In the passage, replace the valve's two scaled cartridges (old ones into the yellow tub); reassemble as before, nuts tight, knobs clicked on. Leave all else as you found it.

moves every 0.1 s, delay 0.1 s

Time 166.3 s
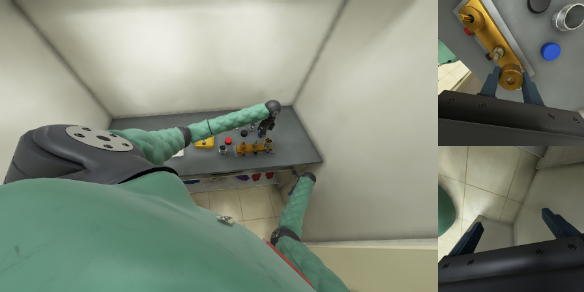C556 R641779338500600500578500562110e564675249 L572687399500600499569501572039e452646362 E534555

L541519525501519499500
L538522524501518499500
L538525524501518499500e550484507
L537528523501519500500e552482505
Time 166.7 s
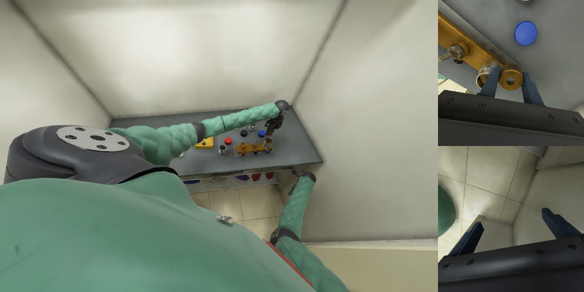C556 R641779338500600500578500562110e564675248 L589698410500600499586501551039e470641365 E534555

L534531521501519500500
L528531517500518499500
L518528511500518499500
L509519506501514499500
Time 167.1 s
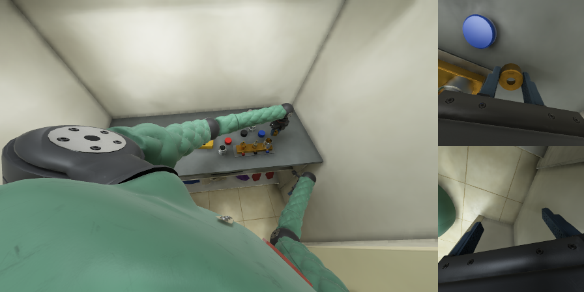C556 R640779338500600500578500562110e563676248 L600711417500600499597501525039e486636365 E534555

L502508501501507500500
hold
hold
hold
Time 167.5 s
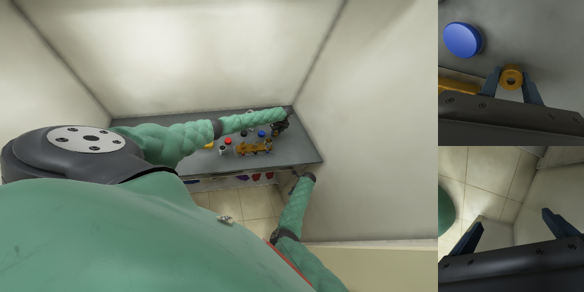C556 R641778338500600500578500562110e563676248 L601713418500600499598500519039e488635365 E534555

L500504499
L500509499
L500512498
L500510498
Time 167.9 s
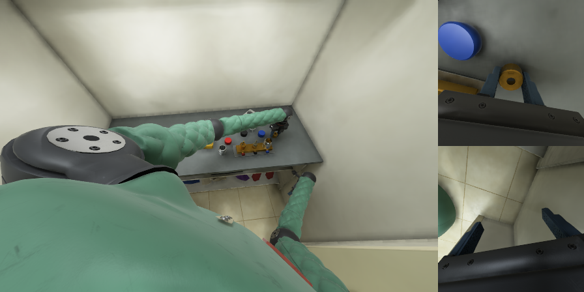C556 R641779338500600500578500562110e563676248 L601717418500600499598501519039e489636364 E534555

L499505499
hold
L499498499
hold
hold
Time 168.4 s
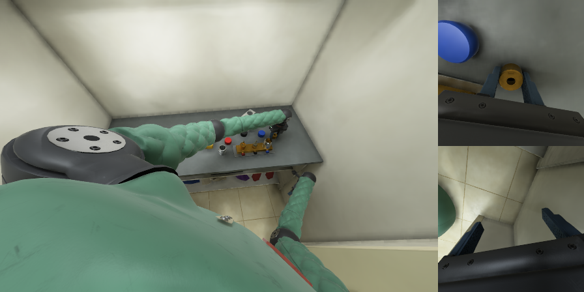C556 R641779338500600500578500562110e563676248 L601719418500600499598500519039e490637363 E534555

hold
L500498499500500500515
hold
hold
hold
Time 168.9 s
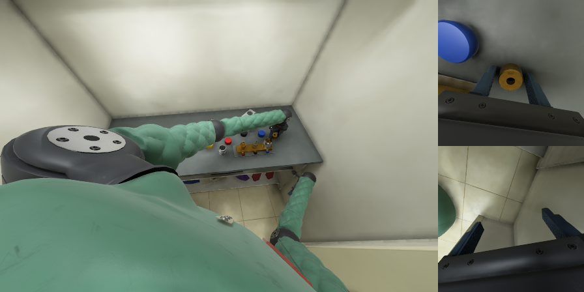C556 R641779338500600500578500562110e563676248 L601719418500600499598500519054e490636363 E534555

L499490499
L499476499
L495464496500501500500e494491510
L488460491
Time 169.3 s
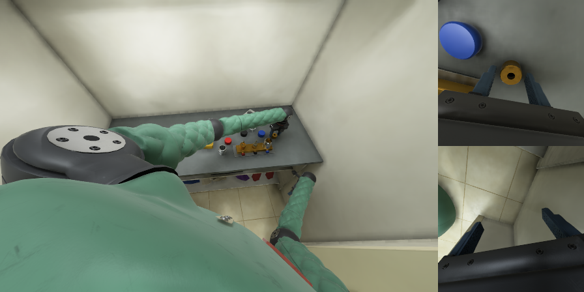C556 R640779338500600500578500562110e563676248 L600711418500600499598500519054e486635365 E534555

L478462485500501500500
L470467479500501500500
L464472475500501500500
L462476474499501500500e461504504
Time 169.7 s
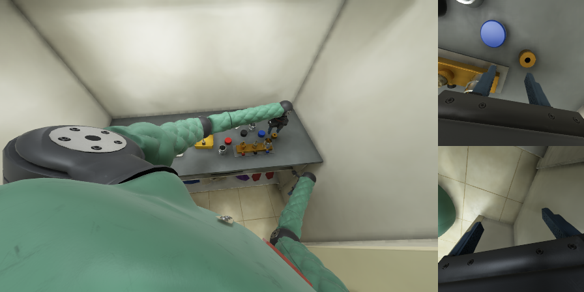C556 R641779338500600500578500562110e563676248 L589697410500600500598500517054e469637368 E534555

L461479473499501500500
L461481473
L460484471499501501500
L460486471
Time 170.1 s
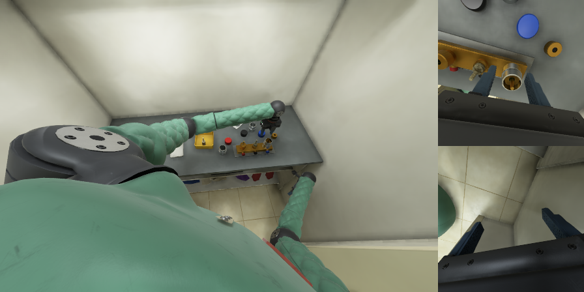C556 R641779338500600500578500562110e564675248 L573689399500600500599500516054e450639369 E534555

L464492474500501500500e466501498
L473499480500502500500
L483502487
L492502493
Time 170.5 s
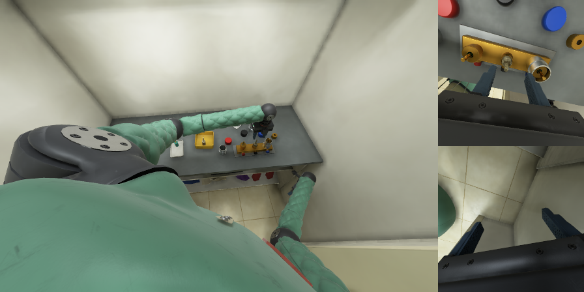C556 R641778338500600500578500562110e565675249 L561688391500600500599500514054e437640368 E534555

hold
hold
hold
L499510498500500500491
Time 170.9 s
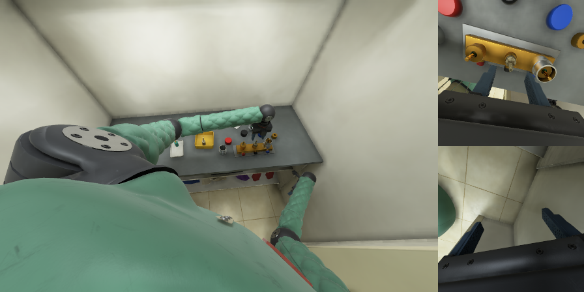C556 R641779338500600500578500562110e564675248 L560688391500600500599500514054e436640367 E534555

L499521499
L499528499
L500528499
L500524498
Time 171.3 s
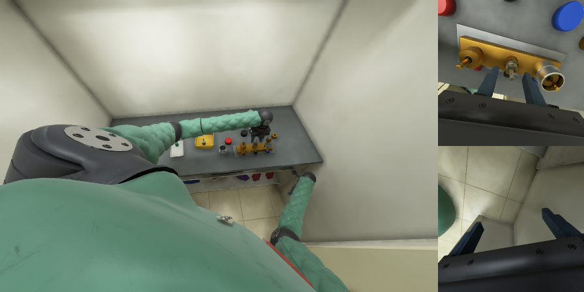C556 R641778338500600500578500562110e564675248 L560699391500600499599500514045e436643364 E534555

L501517498
L501508499
L500502499
hold
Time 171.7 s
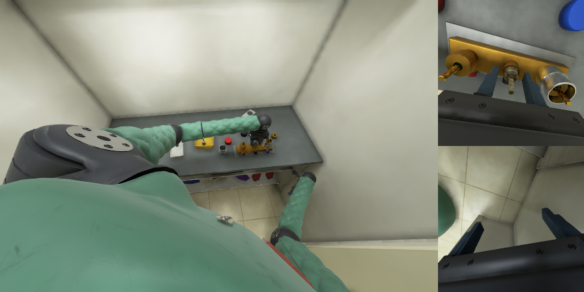C556 R641779338500600500578500562110e564675248 L560705391500600500599500514045e437644363 E534555

hold
L500498499500500500460
L500498499500500500460
L500498499500500500460
L500499498500500500460
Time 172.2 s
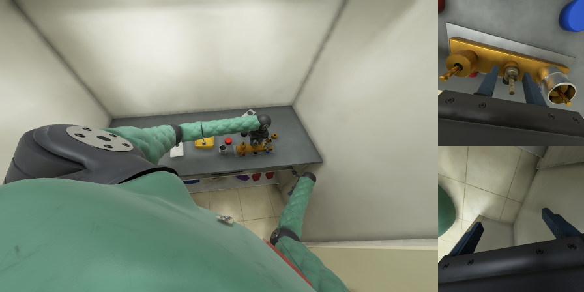C556 R641779338500600500578500562110e564675248 L560704391500600499599500514030e437644363 E534555

L500499498
hold
L500497498
L500490498
L500481498
L500469499e504490509
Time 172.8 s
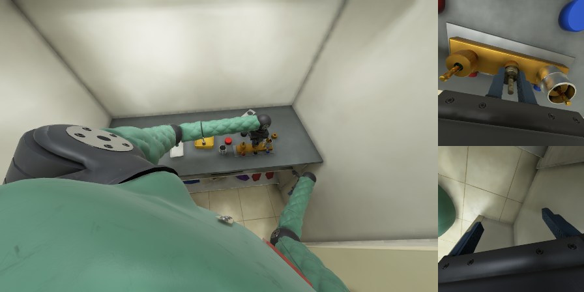C556 R641779337500600500578500562110e564675248 L560703390500600499599500514023e436644363 E534555

L497462499e502488511
L484460502e490488510
L469471506e477489507
L458488510e467488503
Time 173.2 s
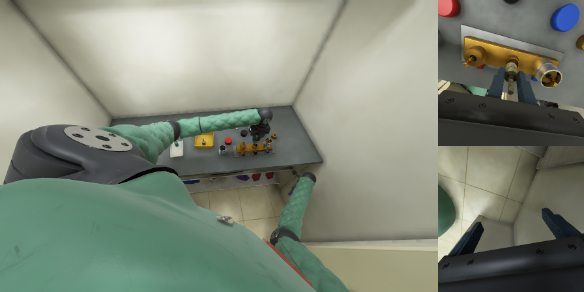C556 R641778338500600500578500562110e564676248 L555689392500600500599500514023e429639367 E534555

L453497512e462487501
L451499512
L450498511
L450499511
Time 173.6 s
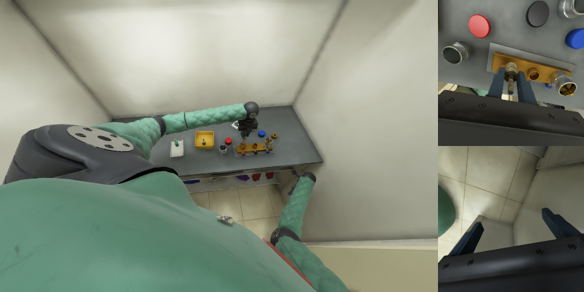C556 R641779338500600500578500562110e565675248 L536688397500600499599500514023e410633366 E534555

L450501510
L451503511
L451504511
L450505511e465479495
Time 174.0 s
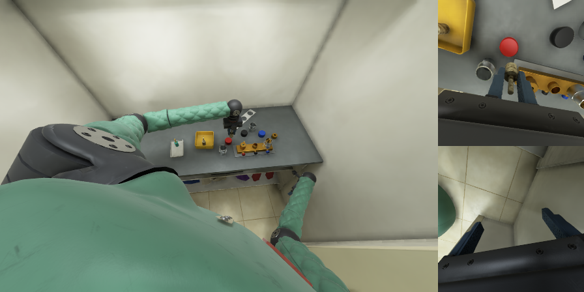C556 R642778338500600500578500562110e565675248 L514689402500600499599500514023e392625363 E534555

L451506511e466478494
L450507512e468478493
L451507511
L452509511
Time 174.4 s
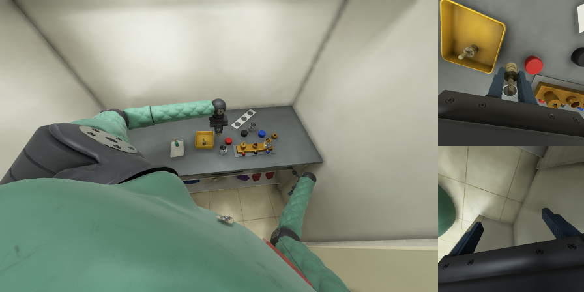C556 R642779338500600500578500562110e566675248 L496692407500600499599500514023e380617360 E534555

L454510509
L462511508
L474511505
L487507502
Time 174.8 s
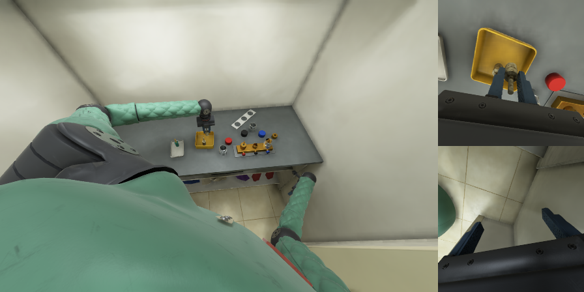C556 R642779338500600500578500562110e566675249 L477697412500600499599500514023e368608357 E534555

hold
hold
hold
L501509498
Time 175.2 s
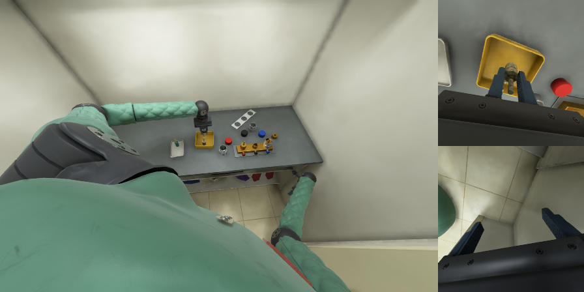C556 R642779338500600500578500562110e566675249 L474699413500600499599500514023e367607356 E534555

L500520499
L500523498
L500519499
L501516498
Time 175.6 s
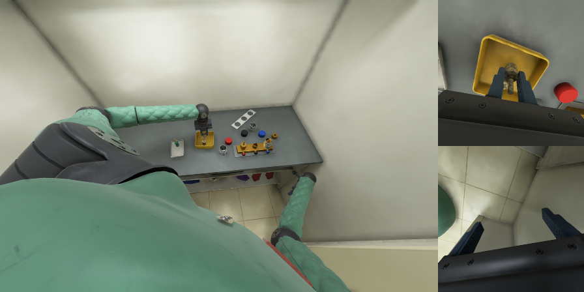C556 R642779338500600500578500562110e566675249 L474707413500600499599500514023e369612355 E534555

L500512499
L500506499
hold
L500499498
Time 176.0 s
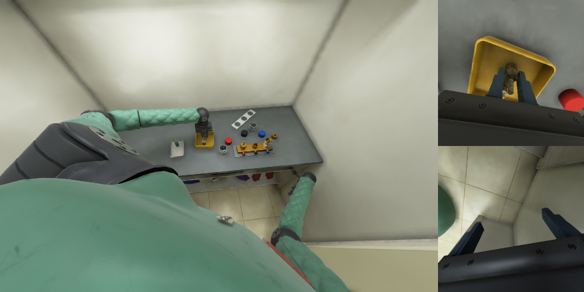C556 R642779338500600500578500562110e566675249 L474712413500600499599500514023e370614354 E534555

hold
L500499498500500500522
hold
hold
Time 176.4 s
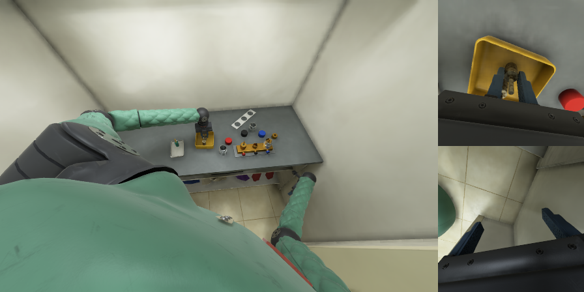C556 R642779338500600500578500562110e566675249 L474712413500600499599500514045e370614354 E534555

L500498499
L500495499
L500481499
L499465499
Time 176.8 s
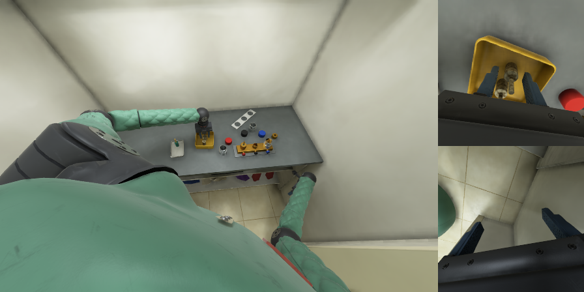C556 R642779338500600500578500562110e566675248 L474710412500600499599500514045e369613354 E534555

L493455498e489476506
L486452496e484469505
L472459494
L460470491
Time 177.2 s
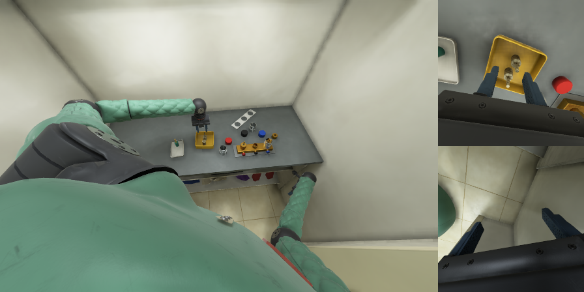C556 R642778338500600500578500562110e566675248 L467691412500600500599500514045e360598355 E534555

L450480490
L448489489
L447496489
L448501489
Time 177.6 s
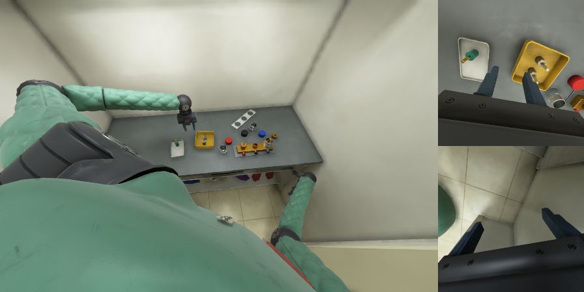C556 R643778338500600500578500562110e566675249 L446686408500600500599500514045e348574351 E534555

L449505490
L451509490
L461513491
L474513494
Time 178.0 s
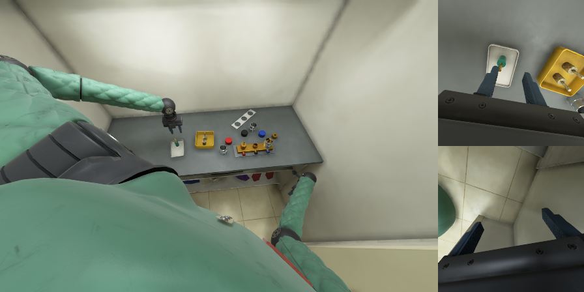C556 R643778338500600500578500562110e567675249 L426691404500600500599500514045e344557348 E534555

L486508496
hold
hold
L501498499
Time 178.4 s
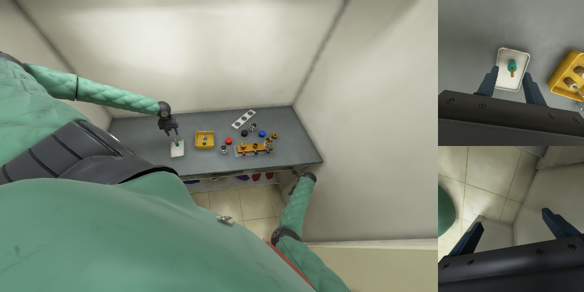C556 R643778338500600500578500562110e567675249 L422693403500600499599500514045e343555348 E534555

L501500498
L503509494
L505520490
L505531489
L504534491
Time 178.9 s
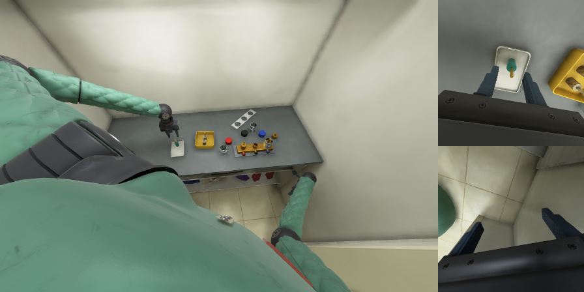C556 R643778338500600500578500562110e566675249 L423699401500600499599500514045e344563348 E534555

L503530493
L501522495
L501511497
hold
